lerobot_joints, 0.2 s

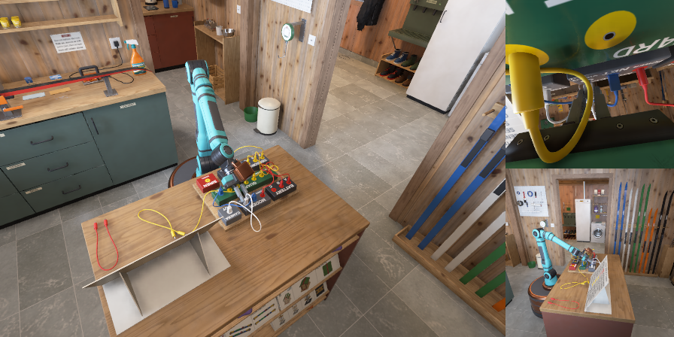R joints -6 -13 126 60 15 -66, 675 117 82, 81 31 -50, -36 93 0, 16. Base. Camera 1442 -66 979, -71 20 -67, 23 97 4
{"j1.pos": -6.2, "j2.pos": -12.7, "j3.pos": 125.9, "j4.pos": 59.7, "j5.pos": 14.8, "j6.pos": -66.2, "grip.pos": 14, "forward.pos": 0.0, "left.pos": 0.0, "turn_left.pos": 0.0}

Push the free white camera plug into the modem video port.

{"j1.pos": -6.2, "j2.pos": -12.3, "j3.pos": 126.6, "j4.pos": 61.5, "j5.pos": 14.5, "j6.pos": -68.3, "grip.pos": 0, "forward.pos": 0.1, "left.pos": 0.1, "turn_left.pos": 0.0}
